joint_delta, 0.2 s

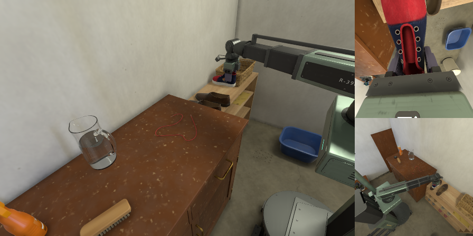R joints 23 115 115 0 -90 -22, 632 -244 267, 0 0 -100, -1 -100 0, 46. Torso joints 640. Camera 247 675 724, 55 -58 -61, -77 -62 -10

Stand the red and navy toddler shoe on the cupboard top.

R458488488503499542490
